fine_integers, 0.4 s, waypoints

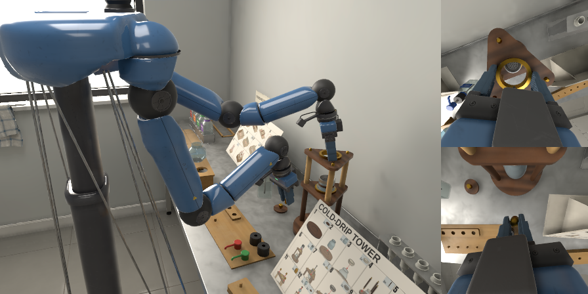R 530 -103 193, 30 8 -95, 24 -97 0, 19. L 694 -87 344, 21 -12 -97, -49 -87 1, 75. Base. Camera 2 -996 824, 27 88 -40, 96 -30 1
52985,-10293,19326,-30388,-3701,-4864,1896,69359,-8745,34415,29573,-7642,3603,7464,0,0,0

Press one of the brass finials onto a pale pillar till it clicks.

53030,-10275,19313,-30390,-3702,-4855,53,69373,-8725,34257,29568,-7640,3597,8764,0,-2,-2
